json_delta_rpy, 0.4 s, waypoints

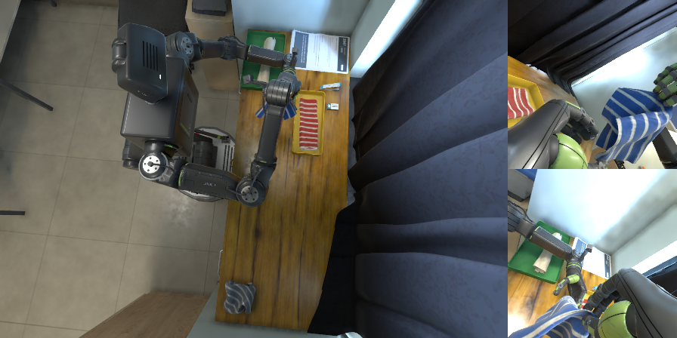R 427 86 1086, -1 -1 -100, 33 94 -1, 0, tips 16 41 123, 21 56 126, 4 54 125, -13 50 122, -28 52 109. L 435 159 924, -62 -75 23, -77 64 -1, 36, tips 15 -21 125, 21 -72 125, 4 -72 125, -13 -72 122, -27 -75 110. Base. Camera 367 -360 1922, -2 20 -98, 100 8 0

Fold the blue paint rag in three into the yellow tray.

{"right": {"position": {"x": 0.1, "y": 0.1, "z": 0.0}, "thumb": {"thumb_x": 1.3, "thumb_y": 17.4, "thumb_z": -7.0}, "index": {"index_x": -0.8, "index_y": -12.2, "index_z": -5.0}, "middle": {"middle_x": 0.3, "middle_y": -4.6, "middle_z": -2.1}, "ring": {"ring_x": 0.0, "ring_y": 0.5, "ring_z": -0.1}, "little": {"little_x": 0.2, "little_y": 0.7, "little_z": 0.0}}, "left": {"position": {"x": -22.6, "y": -23.7, "z": 6.7}, "rotation": {"roll": -0.1, "pitch": 0.5, "yaw": 0.0}, "thumb": {"thumb_x": -0.1, "thumb_y": -0.2, "thumb_z": 0.0}, "index": {"index_x": 0.0, "index_y": 0.6, "index_z": 0.0}, "middle": {"middle_x": 0.0, "middle_y": 0.1, "middle_z": 0.0}, "ring": {"ring_x": 0.0, "ring_y": -0.1, "ring_z": 0.0}, "little": {"little_x": 0.0, "little_y": -0.2, "little_z": 0.0}}}
